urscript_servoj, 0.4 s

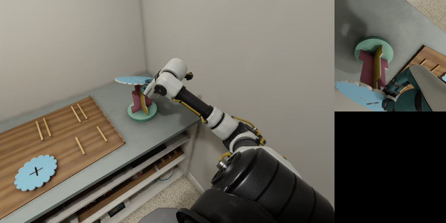R joints 12 49 115 46 -73 -138, 543 -423 249, 97 -17 -19, -12 38 -92, 0, tips 16 39 124, 24 53 126, 7 55 125, -10 43 56, -22 41 51. Torso joints 433. Base. Head -45 45. Camera 50 -63 678, 50 -50 -71, -71 -71 0
servoj([0.2043, 0.8513, 2.0058, 0.8054, -1.2690, -2.4152])
rq_move(254)
set_thumb([0.016, 0.039, 0.124])
set_index([0.024, 0.053, 0.126])
set_middle([0.007, 0.055, 0.125])
set_ring([-0.010, 0.043, 0.056])
set_little([-0.022, 0.041, 0.051])
set_torso([0.433])
set_base([0.000, 0.000, 0.0000])
set_head([-0.7843, 0.7854])

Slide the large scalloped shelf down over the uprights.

servoj([0.1890, 0.8597, 2.0050, 0.8065, -1.2501, -2.4137])
rq_move(255)
set_thumb([0.019, 0.057, 0.117])
set_index([0.022, 0.045, 0.123])
set_middle([0.006, 0.048, 0.123])
set_base([0.000, 0.000, -0.0002])
set_head([-0.7820, 0.7857])
